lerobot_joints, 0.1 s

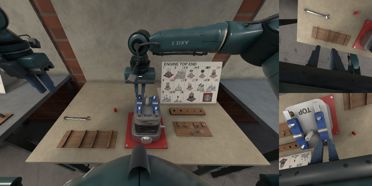R joints 113 15 -101 94 -69 84 77, 424 -2 248, 0 1 -100, 2 100 1, 14. L joints 107 70 -80 111 107 -112 -135, 374 332 316, -1 0 -100, 0 -100 0, 29. Torso joints 351. Base. Head 0 41. Camera 113 0 527, 75 0 -66, 0 -100 0
{"right_j1.pos": 112.5, "right_j2.pos": 14.7, "right_j3.pos": -100.7, "right_j4.pos": 94.0, "right_j5.pos": -68.7, "right_j6.pos": 83.7, "right_j7.pos": 77.3, "right_grip.pos": 13, "left_j1.pos": 107.1, "left_j2.pos": 70.1, "left_j3.pos": -79.6, "left_j4.pos": 111.4, "left_j5.pos": 106.6, "left_j6.pos": -112.3, "left_j7.pos": -134.6, "left_grip.pos": 26, "t1.pos": 351.3, "forward.pos": 0.0, "left.pos": 0.0, "turn_left.pos": 0.0, "pan.pos": -0.1, "tilt.pos": 41.2}

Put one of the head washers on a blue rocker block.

{"right_j1.pos": 112.3, "right_j2.pos": 14.8, "right_j3.pos": -100.9, "right_j4.pos": 94.2, "right_j5.pos": -68.9, "right_j6.pos": 83.5, "right_j7.pos": 77.4, "right_grip.pos": 0, "left_j1.pos": 107.1, "left_j2.pos": 70.1, "left_j3.pos": -79.6, "left_j4.pos": 111.4, "left_j5.pos": 106.6, "left_j6.pos": -112.3, "left_j7.pos": -134.6, "left_grip.pos": 26, "t1.pos": 351.3, "forward.pos": 0.0, "left.pos": 0.0, "turn_left.pos": 0.0, "pan.pos": -0.1, "tilt.pos": 41.2}
